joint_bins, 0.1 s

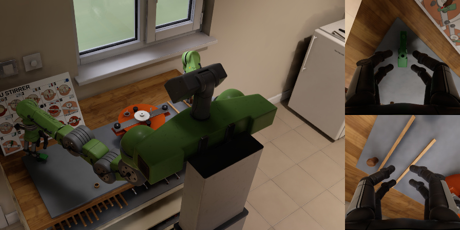R joints 22 25 66 19 124 143 -28, 581 -401 122, 0 0 -100, -63 78 0, 30, tips 19 -23 147, 18 23 147, -18 23 147, -18 -23 147. L joints 20 52 35 9 140 118 -112, 655 407 81, 0 0 -100, 62 -79 0, 42, tips 18 29 146, 18 -29 147, -18 -29 147, -18 29 147. Torso joints 647. Base. Camera -630 637 1367, 59 -47 -65, -57 -82 7

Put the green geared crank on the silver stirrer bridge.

128 128 128 128 128 128 128 61 128 128 128 128 128 128 128 128 128 128 128 128 128 127 124 130 130 124 130 85 128 128 128 128 128 128 128 128 128 128 128 128 128 128 128 128
